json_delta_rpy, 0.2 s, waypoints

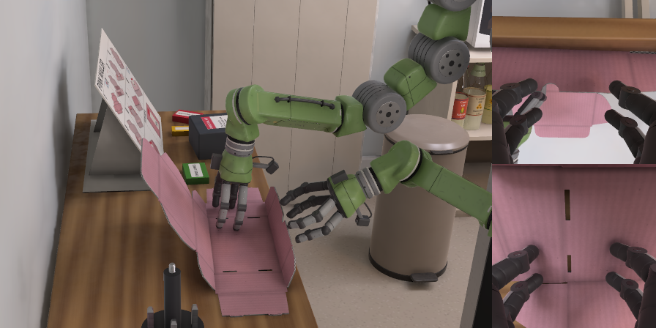R 543 -102 21, 16 1 -99, 1 100 1, 76, tips 18 -45 147, 18 47 147, -18 45 146, -18 -45 146. L 421 27 76, 88 -2 -47, 2 100 0, 77, tips 19 45 147, 18 -47 147, -18 -45 147, -18 45 146. Base. Camera 725 1344 866, -14 -88 -45, -99 14 3

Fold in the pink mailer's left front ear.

{"right": {"position": {"x": -2.6, "y": -0.9, "z": -12.5}, "rotation": {"roll": -0.5, "pitch": -0.5, "yaw": 0.3}, "grip": 0.59, "thumb": {"thumb_x": 1.0, "thumb_y": 0.0, "thumb_z": 0.0}, "index": {"index_x": 0.0, "index_y": -3.0, "index_z": 1.0}, "middle": {"middle_x": 0.0, "middle_y": 0.7, "middle_z": 0.1}, "ring": {"ring_x": 0.0, "ring_y": -0.7, "ring_z": 0.1}}, "left": {"position": {"x": -16.5, "y": 7.4, "z": 4.7}, "rotation": {"roll": -4.9, "pitch": 6.7, "yaw": 4.2}, "grip": 0.59, "thumb": {"thumb_x": -0.1, "thumb_y": 0.1, "thumb_z": 0.0}, "index": {"index_x": 0.0, "index_y": 2.0, "index_z": 0.0}, "middle": {"middle_x": 0.0, "middle_y": -0.1, "middle_z": -0.7}, "ring": {"ring_x": 0.0, "ring_y": 0.3, "ring_z": 0.0}}, "base": {"forward": 0.1, "left": 0.7, "turn_left": 0.0}}
